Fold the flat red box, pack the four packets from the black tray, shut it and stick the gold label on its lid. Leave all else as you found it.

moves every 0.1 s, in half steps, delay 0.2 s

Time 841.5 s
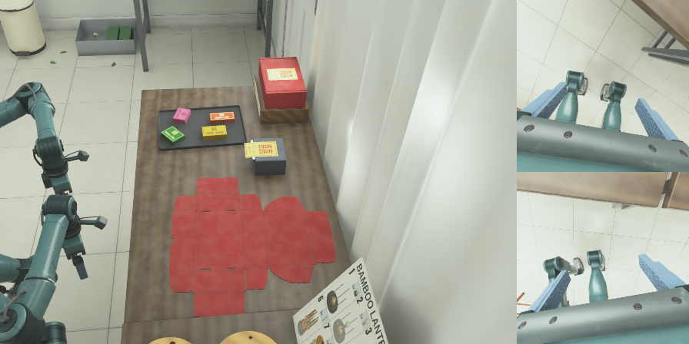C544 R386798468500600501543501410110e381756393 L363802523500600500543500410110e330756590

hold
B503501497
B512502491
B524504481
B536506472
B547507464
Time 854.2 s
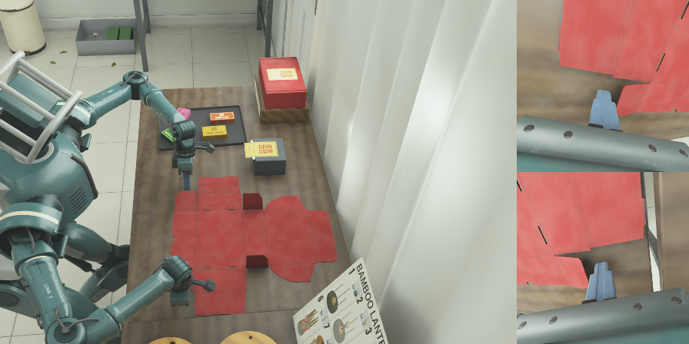C544 R456829462498596529506529405000e404770392 L449829564501596471506471404000e400775638

hold
R500500502
R498500502 L498500498
hold
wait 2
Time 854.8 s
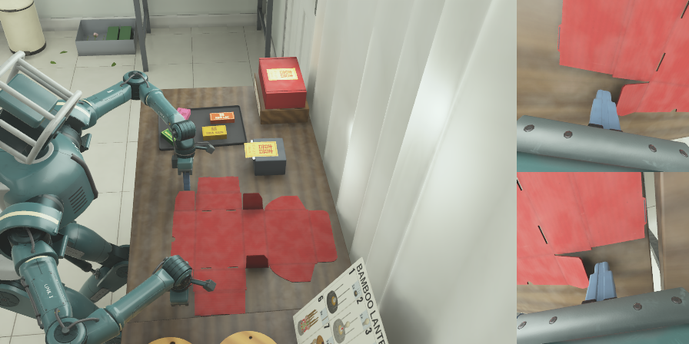C544 R456829462498596529505529405000e404770392 L449829564501596471506471404000e400775638

R499504514496500500500 L502504490502500500500
R501506526494500500500 L503506480504500500500
R501494530502500500500 L503492474498500500500
R499476528514500501500e502492500 L503476474486500499500
R497470526524500501500 L501470474476500497500e488496510
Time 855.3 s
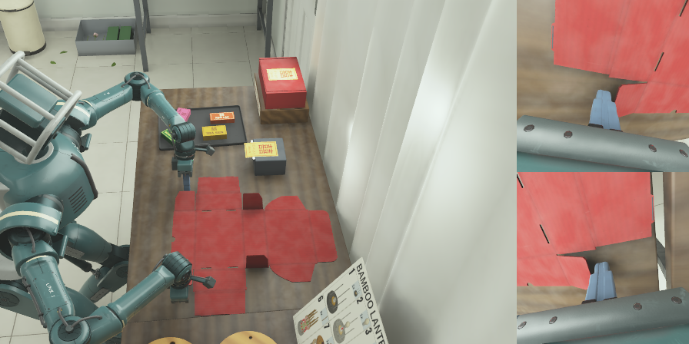C544 R456830465498596527506527404000e407770394 L449830561501596473506473404000e403776636

R497476530530500501500 L501476470470500497500
R499480532524500501500 L503478466476500499500
R499478536514500501500 L503476464484500499500
R498480546506500500500 L504480456
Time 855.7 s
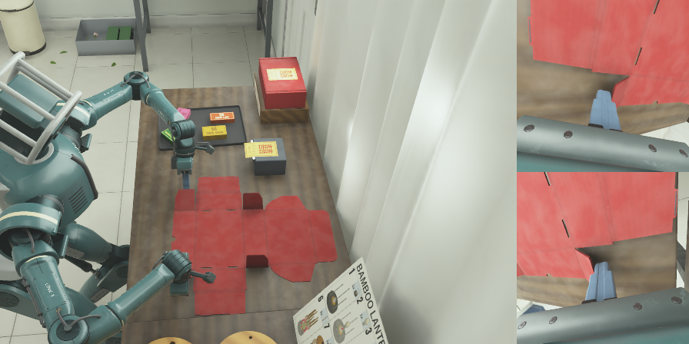C544 R455824471497590543505543410000e405769393 L449824555503590457506457410000e401776637

R498488552 L502488448
R498500558 L504502440
R498514562502500500500 L504514438
R498532558506500500500 L502532444496500500500
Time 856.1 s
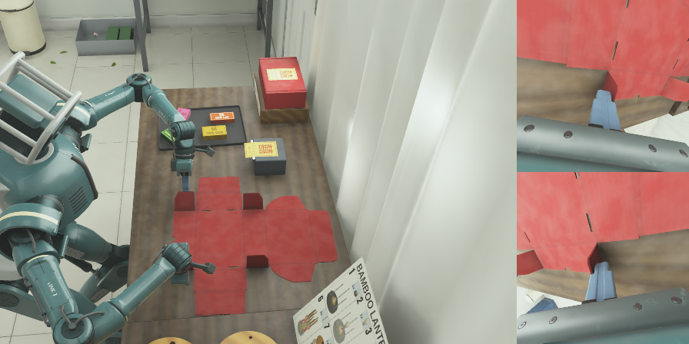C544 R455821481497589546505546412000e411769397 L450820545503588453505453412000e407776632

R496544550508500500500e523514519 L502544452492500500500
R497544534508500500500 L501544468490500500500e509522486
R499526518508500500500 L503532480492500500500
R500484508500500500500 L502502492
